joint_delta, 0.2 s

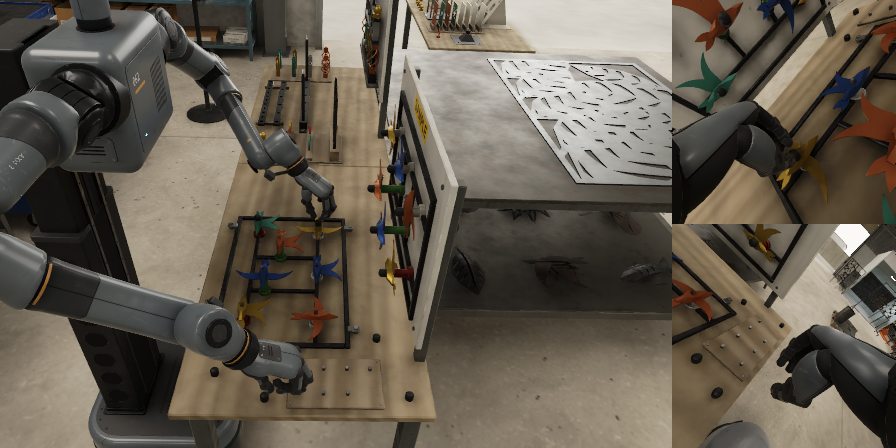R joints -31 90 -16 115 32 -13 47, 421 -442 131, 2 0 -100, 99 17 2, 26, tips 16 25 124, 25 68 125, 6 68 124, -13 40 66. L joints 14 55 -61 114 3 -45 60, 475 140 78, 5 -1 -100, -94 34 -5, 10, tips 17 -34 124, 25 -60 125, 6 -60 124, -13 -40 66. Torso joints 774. Base. Camera 485 -966 913, 3 79 -62, 100 -1 4

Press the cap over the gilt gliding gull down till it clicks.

R500500500500500500500501t500500500i500500500m500500500r500500500 L500498500498498501500491t500495500i499506500m500505500r500500500 B500500500
